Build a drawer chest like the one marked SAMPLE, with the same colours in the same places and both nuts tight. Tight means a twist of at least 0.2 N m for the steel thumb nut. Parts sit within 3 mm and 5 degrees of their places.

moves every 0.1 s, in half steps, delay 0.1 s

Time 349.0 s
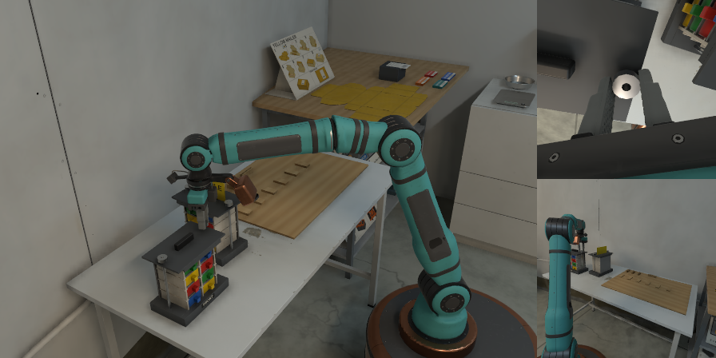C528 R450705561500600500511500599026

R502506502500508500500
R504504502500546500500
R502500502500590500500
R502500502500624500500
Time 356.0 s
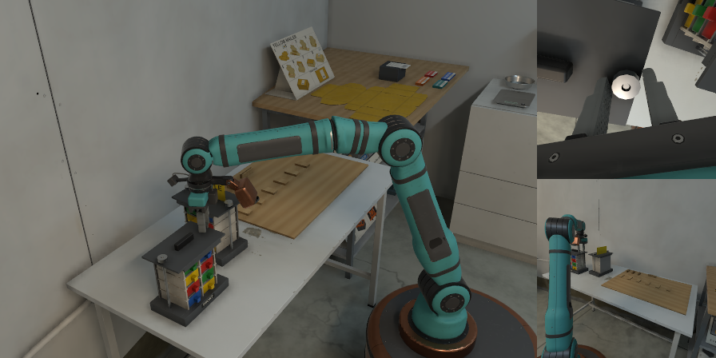C528 R450707561500600500510500599033

hold
hold
hold
R502498502500526500500
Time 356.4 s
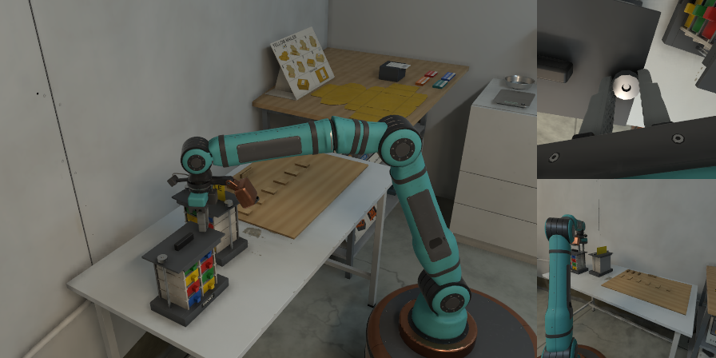C528 R450707561500600500510500599024

R502498502500570500500
R502498502500610500500
R502498501500632500500
R503498501500638500500
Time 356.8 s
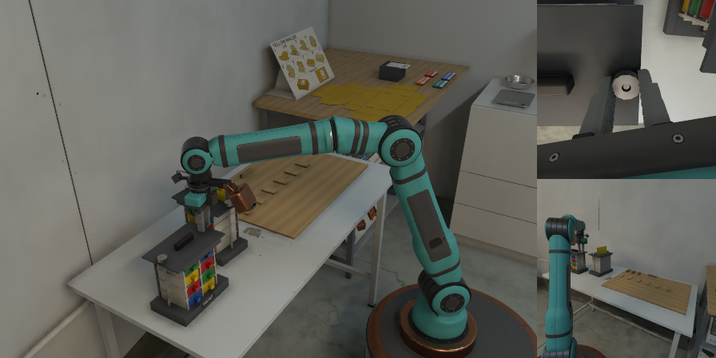C528 R450707561500600500551500586024

R501498502500640500500
R503498503500638500500
R503496502499638502500
R503496503499638502500
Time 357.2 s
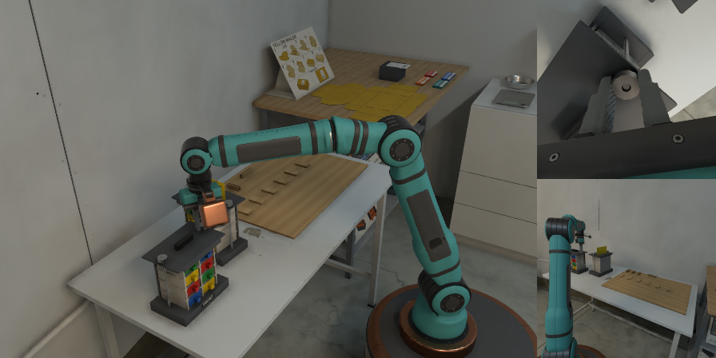C528 R450707561501600500598499520024

R502496502500640500500
R502496502500640500500
R503496503500640500500
R504496502501640502500
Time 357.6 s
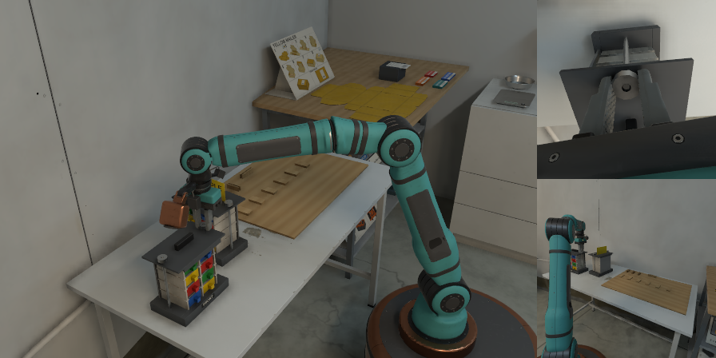C528 R450707561501600500581499441024

R503496503501640501500
R503496502500640500500
R504496502500638500500
R504496503500638500500
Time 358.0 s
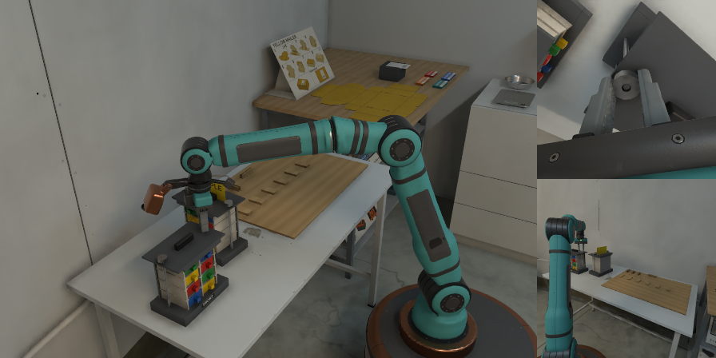C528 R450707561500600499510499400024

R504496502500638500500
R504496501500640500500
R503496501502640499500
R504496502502640499500
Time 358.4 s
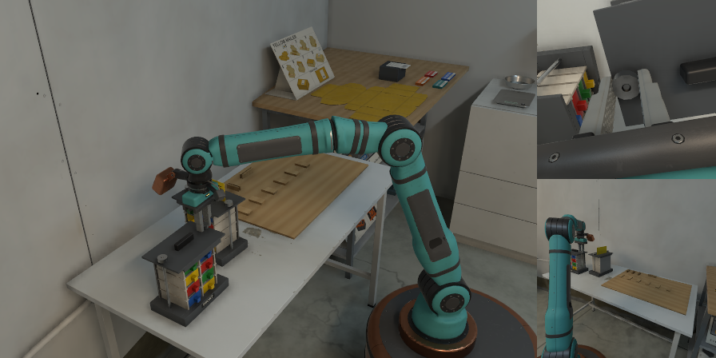C528 R450707561500600500433499426024

R504496501500640500500
R503496502500640500500
R504496501499638497500
R504496500498638498500
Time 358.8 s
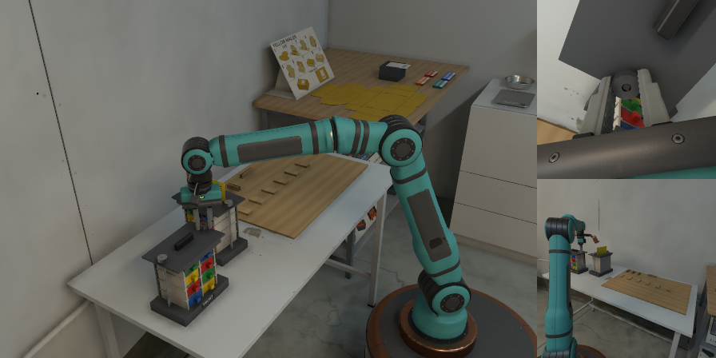C528 R450707561499600500400499501024

R502496502500638498500
R503496501499640498500
R503496501499640498500
R501496501499614499500
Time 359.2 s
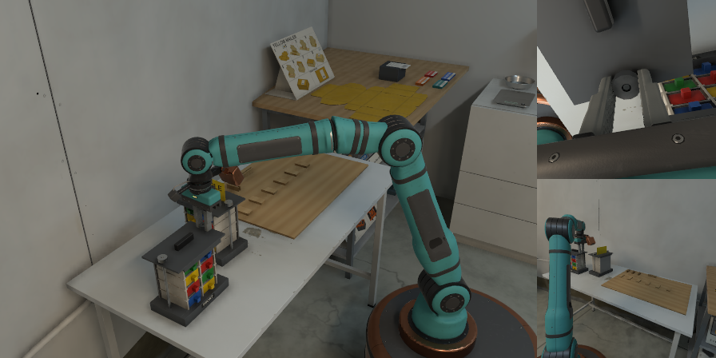C528 R450707561500600500434500575024

R502496501498570499500
hold
hold
hold
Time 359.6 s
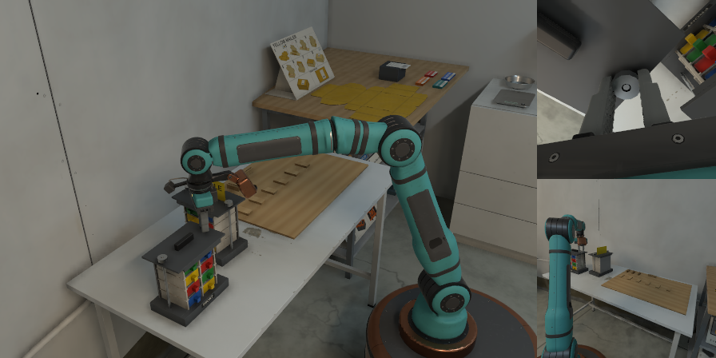C528 R450707561500600500469500595024

hold
R502496501500454500510
R502496501500406500509
R502496501500370500500
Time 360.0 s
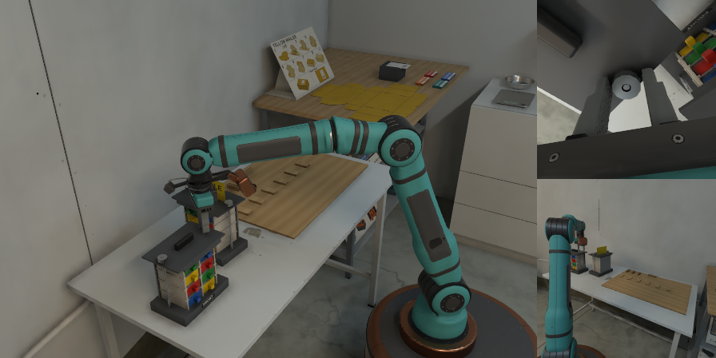C528 R450707561500600500449500586033

R503496502500362500500
R503496503499362501500
R504496502498362501500
R503498501500360500500
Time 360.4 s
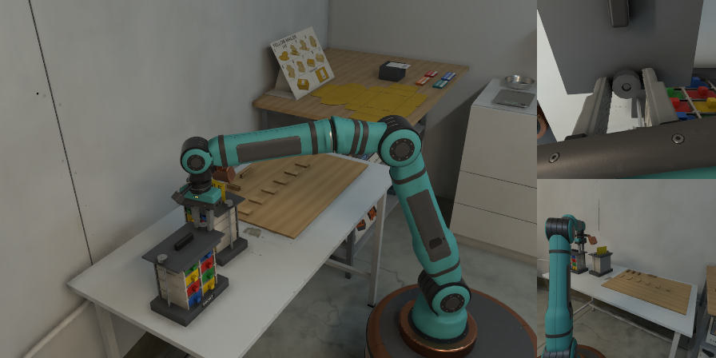C528 R450707561500600500402501520033

R502498502500360502500
R502498500500360502500
R502496502500362502500
R502496501499360502500
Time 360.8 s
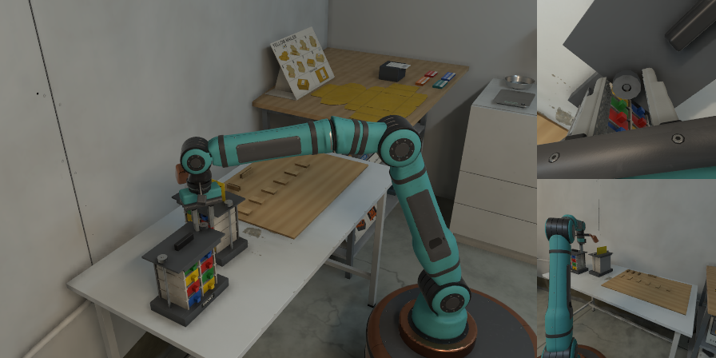C528 R450707561501600500420500441033

R502496501499360502500
R504498502499360501500
R504498502500362500500
R503498501500362500500
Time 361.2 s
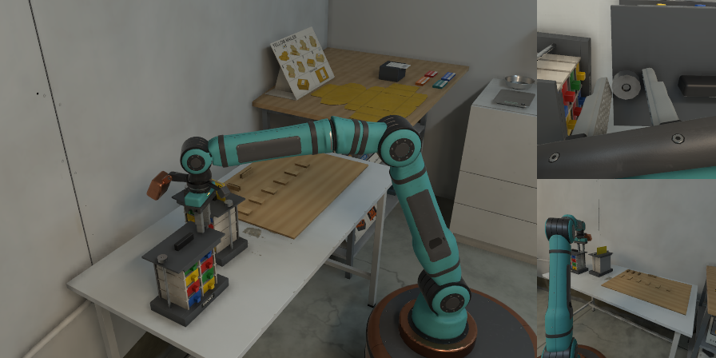C528 R450707561500600500491500400033

R502496502500362500500
R502496502498360502500
R501496503497360501500
R502496501497360501500
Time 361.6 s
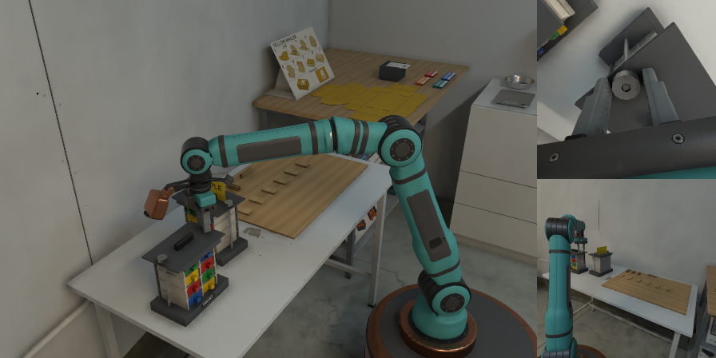C528 R450707561500600500568500426033

R501498501500362500500
R503498500500362500500
R503498501500362500500
R502496502500360500500
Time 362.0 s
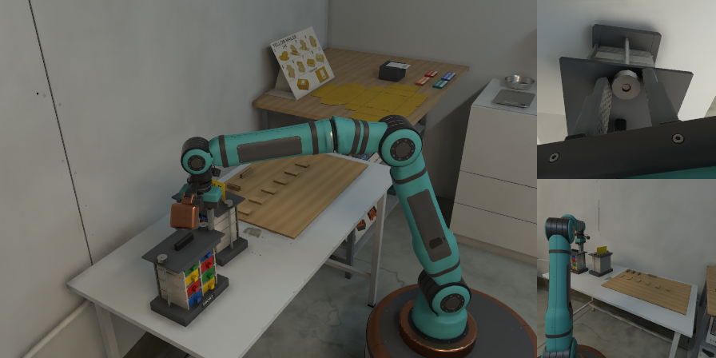C528 R450707561500600500600500501033

R502496502500360500500
R502496502500360500500
R502498501501362498500
R502498501501362498500
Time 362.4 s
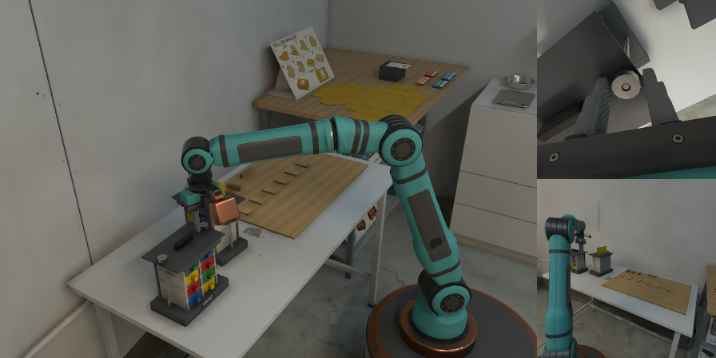C528 R450707561500600500566501575033

R501498501501368499500
R504498502500406500500
hold
R502498502500486500500
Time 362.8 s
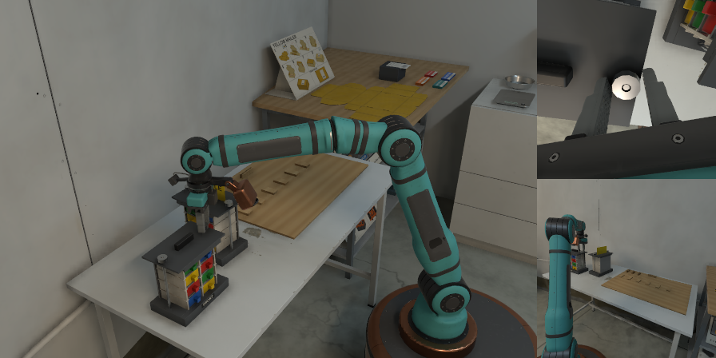C528 R450707561500600500511500599033

hold
hold
R502498502500500500483
hold
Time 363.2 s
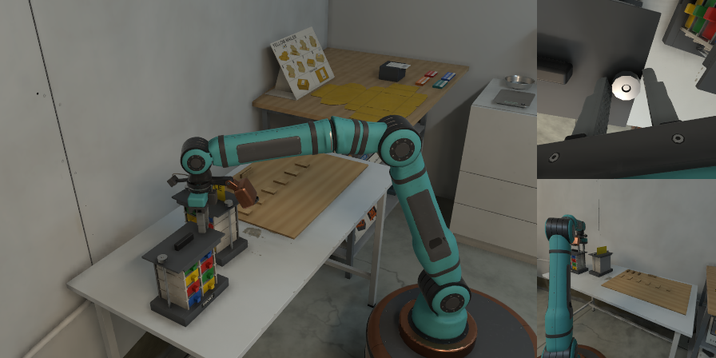C528 R450707561500600500510500599026

hold
hold
R504498502500508500500
R504498502500548500500
R504498502500592500500
